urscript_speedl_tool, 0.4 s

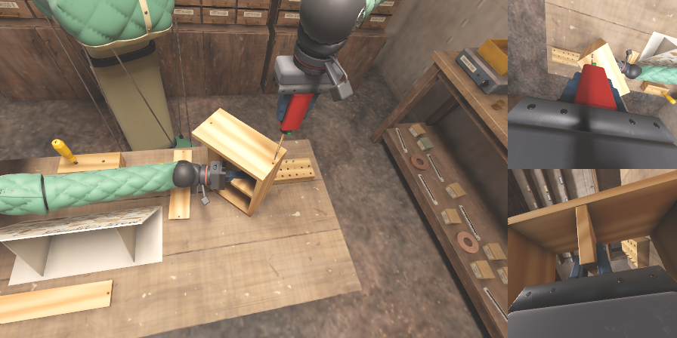R 74 710 391, 100 0 0, 0 100 0, 15. L 131 373 369, 0 100 0, -98 0 -19, 42. Base. Camera 868, 11 85 51, 99 -13 0

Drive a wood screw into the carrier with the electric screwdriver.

speedl(in_tool([0.000, 0.000, 0.000, 0.00, 0.00, 0.00]), a=5) # right
rq_move(255) # right
speedl(in_tool([0.000, 0.002, 0.046, 0.00, 0.00, 0.00]), a=5) # left
rq_move(181) # left
set_base([0.000, 0.000, 0.000])
